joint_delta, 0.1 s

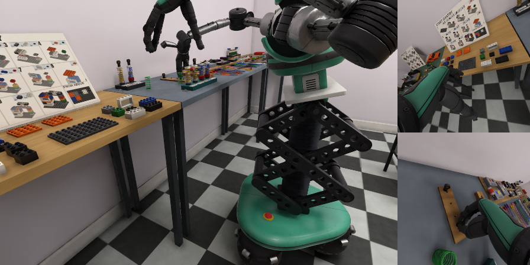R joints 121 34 -116 87 70 -88 114, 630 -231 835, 0 -1 -100, 49 -87 0, 4, tips 15 37 124, 24 55 125, 6 57 125, -10 40 62, -21 39 56. L joints 120 114 -68 130 92 -89 27, 362 432 1021, -1 -1 -100, -98 -19 1, 96, tips 15 12 123, 21 -106 124, 4 -106 125, -13 -107 122, -28 -104 102. Torso joints 149. Base. Camera 139 951 1042, 29 -87 -41, -95 -30 -3

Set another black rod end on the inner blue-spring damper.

R500500500500500500500496t501508498i499495498m500496498r500500498l501500498 B500500500
